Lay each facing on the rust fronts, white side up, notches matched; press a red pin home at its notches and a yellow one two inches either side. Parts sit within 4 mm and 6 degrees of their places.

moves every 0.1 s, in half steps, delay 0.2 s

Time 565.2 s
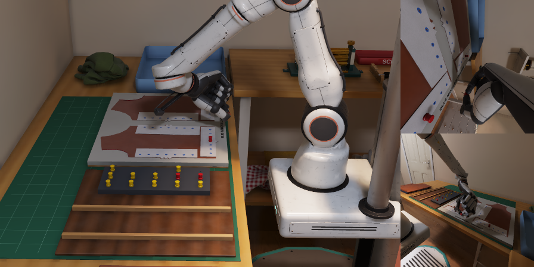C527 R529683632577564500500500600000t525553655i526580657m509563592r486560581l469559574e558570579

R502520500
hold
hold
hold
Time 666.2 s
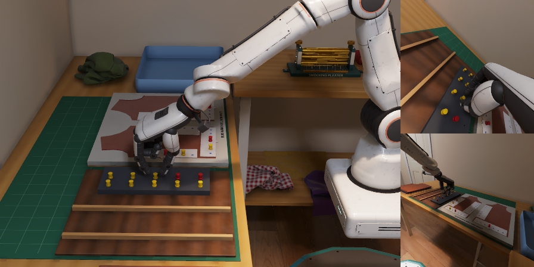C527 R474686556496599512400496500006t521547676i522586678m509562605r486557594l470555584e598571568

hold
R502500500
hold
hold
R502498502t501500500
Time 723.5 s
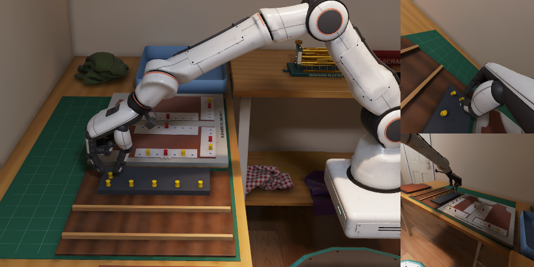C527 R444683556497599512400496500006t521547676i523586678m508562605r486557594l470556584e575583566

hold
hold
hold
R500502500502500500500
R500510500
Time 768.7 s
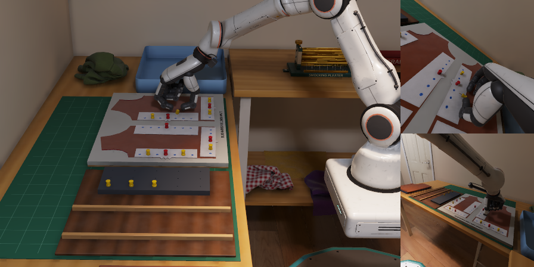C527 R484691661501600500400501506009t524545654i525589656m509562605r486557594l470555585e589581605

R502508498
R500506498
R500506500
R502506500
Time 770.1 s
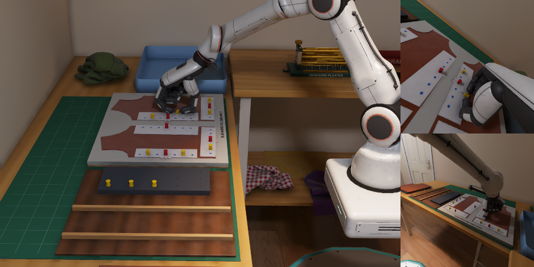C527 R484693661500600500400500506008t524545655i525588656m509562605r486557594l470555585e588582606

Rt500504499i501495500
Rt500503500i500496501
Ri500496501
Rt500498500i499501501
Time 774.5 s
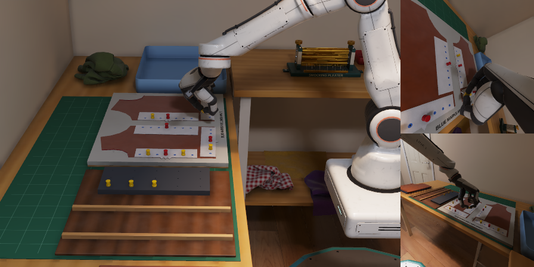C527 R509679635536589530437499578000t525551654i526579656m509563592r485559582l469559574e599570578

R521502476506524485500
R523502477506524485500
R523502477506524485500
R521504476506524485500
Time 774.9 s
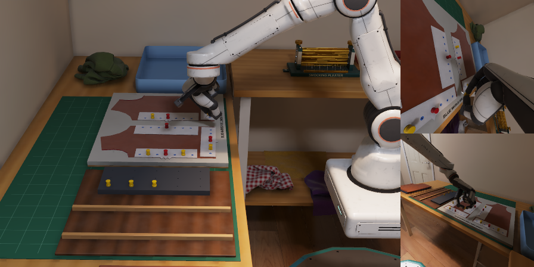C527 R514679630548583527452499588000t525551654i526579656m509563592r485559582l469559574e592573577

R521504476504524484500
R523506477504524484500
R523506479502524484500
R523506479502524484500
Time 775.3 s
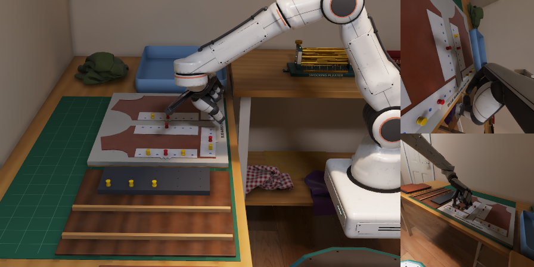C527 R519680625560577521469499595000t525551654i526579656m509563592r485559582l469559574e585577576

R523506479502524484500
R521508480502524486500
R523510481500524486500
R523510481500524484500
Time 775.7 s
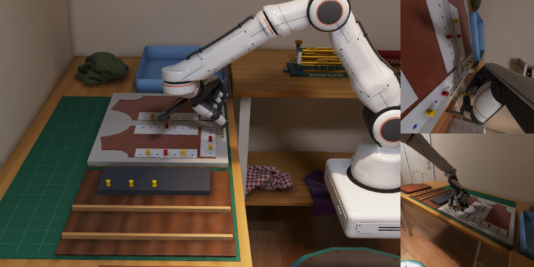C527 R524681620570570511486499599000t525551654i526579656m509563592r485559582l469559574e577581576

R525516477500518486500
R532526472499510492500
R531532474
R516534486
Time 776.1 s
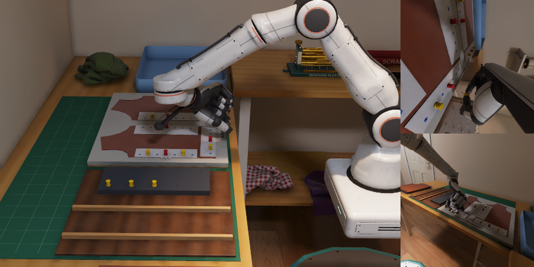C527 R529684614577564501499499600000t525551654i526579656m509563592r485559582l469559574e572585576

R504526497500502500500
R502512500
hold
hold
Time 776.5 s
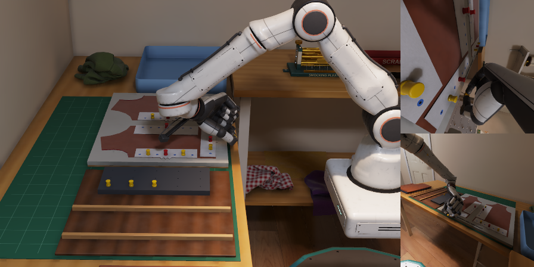C527 R532690612577563500500499600000t525551654i526579656m509563592r485559582l469559574e570587575

hold
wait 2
R500498502
hold
hold
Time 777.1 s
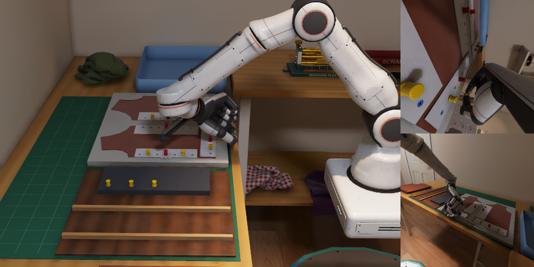C527 R531690612577564500500499600000t525551654i526579656m509563592r485559582l469559574e570586575

hold
R496500502
R490500501498500500500
R486500500
R486500500
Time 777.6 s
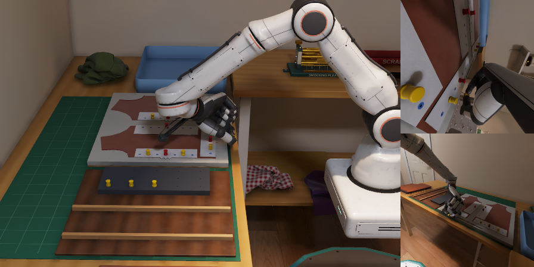C527 R530690612577564500500500600000t525551654i526579656m509563592r485559582l469559574e569587575

R488498501
R490498501
R492498499t500502500i501497499r500501499
R494498499
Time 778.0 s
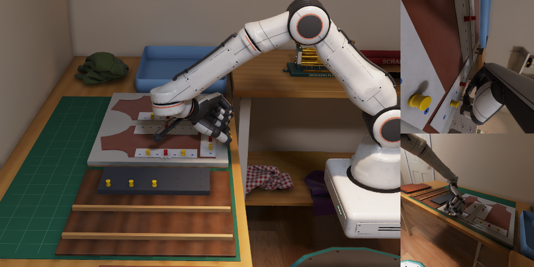C527 R527690612577563500500500600000t525552654i526579656m509563592r485559582l469559574e568589575

R496498500
Rt500503499i500496498
hold
hold
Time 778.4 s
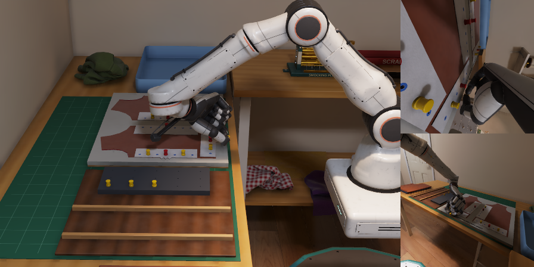C527 R526690612577564500500500600000t525552655i526578656m509563592r486560581l469559574e567590575

R506490501t500506498i501494497
R510478501502498502500t501510496i502491495
R506464503502494500500i502490495m500500499r500501499l500500499
R497456506500490498500m500500498
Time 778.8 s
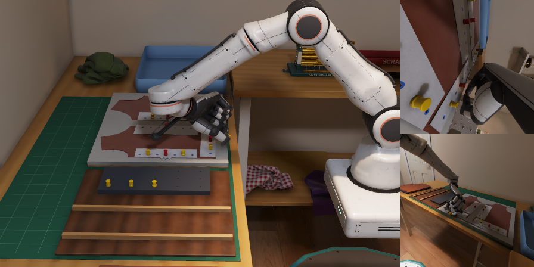C527 R527688612577564500500500600000t524552655i526578656m509563592r486560581l469559574e569588575

R482462512501480494500t501510495r500501498
R472472519501470492500
R465486524501466490500l501501499
R464494528503468492500
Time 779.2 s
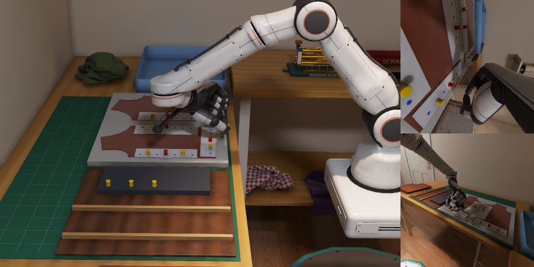C527 R523680615578561512485500599000t525552655i526578656m509563590r486561580l469559573e571586574

R467500526503470492500
R473504521503474494500
R478508517502482498500
R484508516502490500500
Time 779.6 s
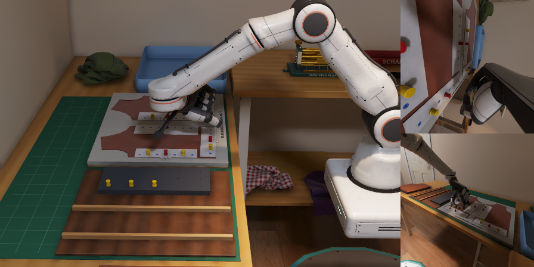C527 R515679622577556530463500593000t525552655i526578656m509563590r486561580l469560572e570587573

R493504511500496500500
hold
hold
hold
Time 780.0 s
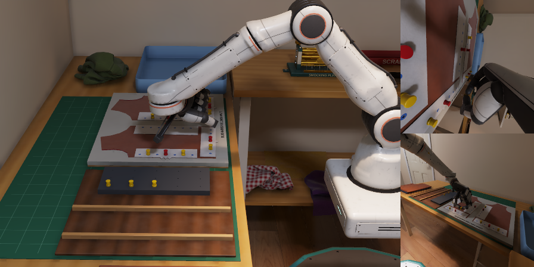C527 R513681624576555534459500591000t525552655i526578656m509563590r486561580l469560572e569588573

R500502502500510500500
R500504504500524500500
R499506506500532500500
R501506506500534500500
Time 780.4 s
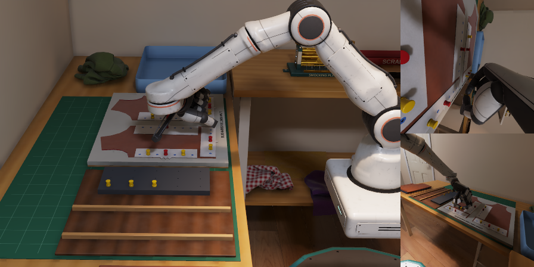C527 R513681624579555527467500595000t525552655i526578656m509563590r486561580l469560572e566591574

R501508506500536498500
R501510506500536498500
R501512506500532498500
R503510504500526498500
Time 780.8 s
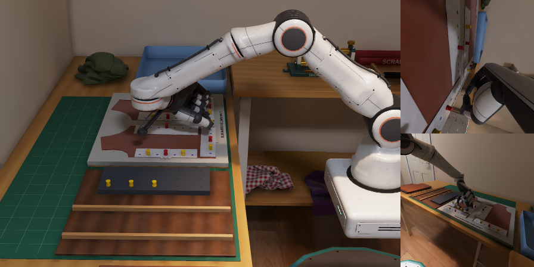C527 R513683624583555506494499600000t525552655i526578656m509563590r486561580l469560572e558600579

R502510502500518498500
R502508502500512498500
R502504502
hold
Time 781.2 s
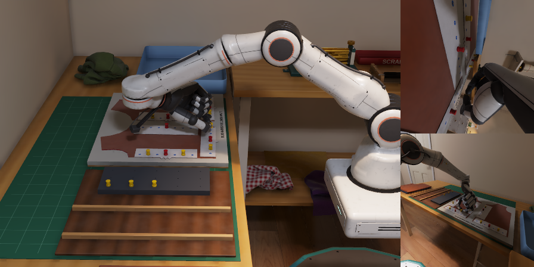C527 R513685624584554493509499600000t525552655i526578656m509563590r486561580l469560572e554606583

hold
R502500500
R502502498
R502502498
R502502498
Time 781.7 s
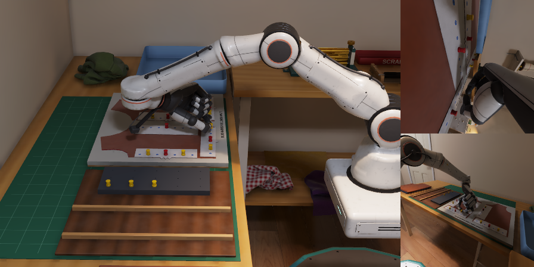C527 R513686624584554493509499600000t525552655i526578656m509563590r486561580l469560572e553607583

R502502500
R502502500
hold
R502500500
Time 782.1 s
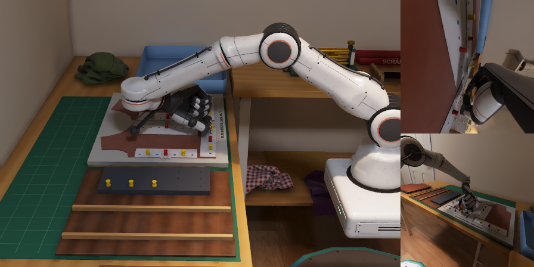C527 R513687624584554493509499600000t525552655i526578656m509563590r486561580l469560572e553607583

R502500500
R502500500
hold
hold
hold
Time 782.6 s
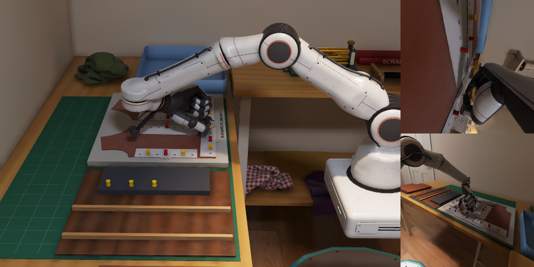C527 R513687624584554493509499600000t525552655i526578656m509563590r486561580l469560572e553607583

hold
R500498502
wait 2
R502500500
hold
R502502500
hold
R500502500
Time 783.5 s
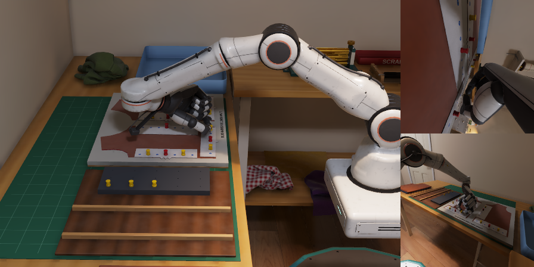C527 R513687624584554493509499600000t524552655i526578656m509563590r486561580l469560572e553608583

hold
R502500500
R502498500
hold
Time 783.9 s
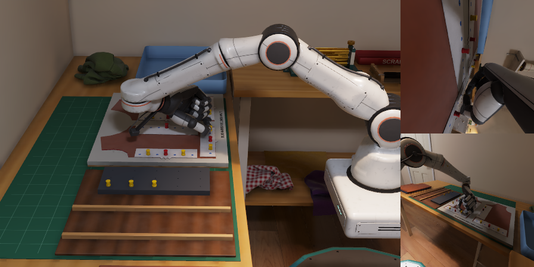C527 R513688624584554493509499600000t524552655i526578656m509563590r486561580l469560572e553608583

hold
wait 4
R502500500
R502502500
R502504500
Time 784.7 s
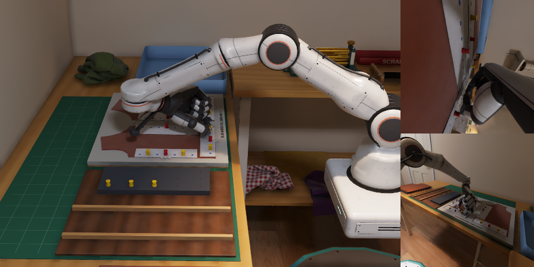C527 R513688624584554493509499600000t524552655i526578656m509563590r486561580l469560572e553608583

R502504500
R502504500
R502504500
hold
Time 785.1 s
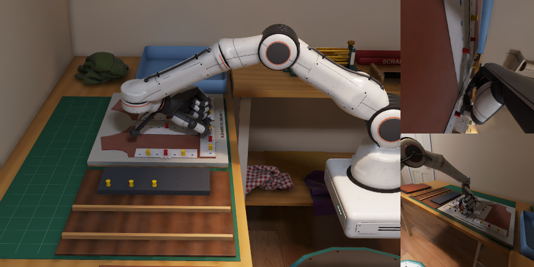C527 R513688624584554493509499600000t524552655i526578656m509563590r486561580l469560572e553608583

hold
hold
R502502500
R500504500
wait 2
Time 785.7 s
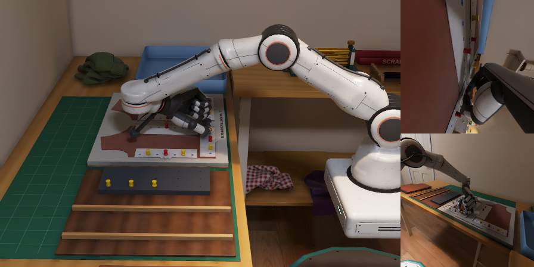C527 R513689624584554493509499600000t524552655i526578656m509563590r486561580l469560572e552609583

hold
Rt502507497i501493496
Rt500502499i500498499
Rt500499500i500501500
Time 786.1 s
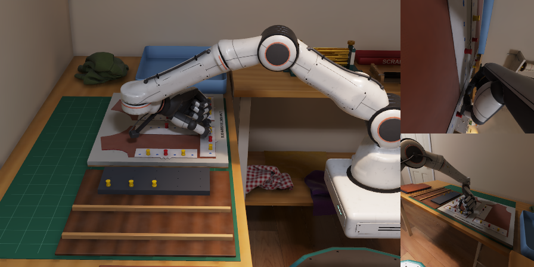C527 R512689624584554493509499600000t523552655i526578656m509563590r486561580l469560572e552609583

Rt500498500i500502500
Rt500497500i500503500
Rt500497500i500503500
Rt500495500i499506500m500499504r500499502l500499502
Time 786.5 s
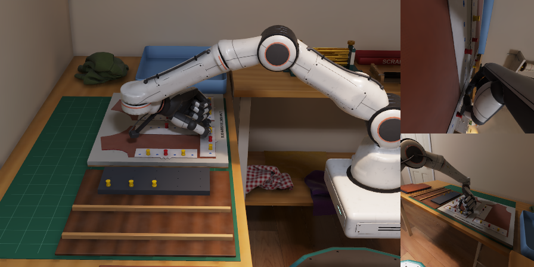C527 R512689624584554493509499600000t523551655i526579656m509563590r486561580l469560572e552609583

Rt501497500m500499508r500500505l501496504
Rt501499500m500498510r500498505l500498506
Rm499500509r500497509l501497505
Rm500500503l501499507
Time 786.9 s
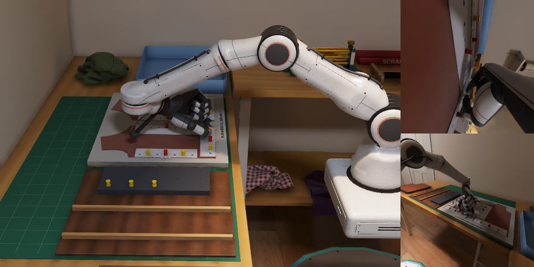C527 R512689624584554493509499600006t524546655i525585656m509562595r486560583l469557575e552609583

Rm500500503r500501505l501499506
Rm500500503r500500503
Rr500500503
Rm500501503r500499502
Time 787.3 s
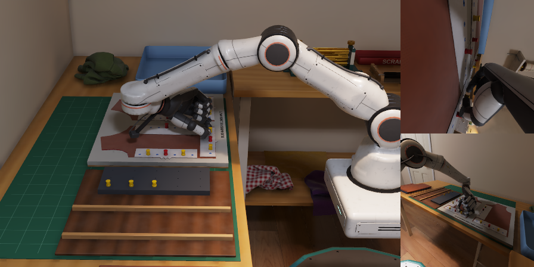C527 R512689624584554493509499600006t524547655i525586657m509561602r486558591l470555583e552609583

R500496500l501500501
R490484501
R482474502500498502500
R480466500501492508500
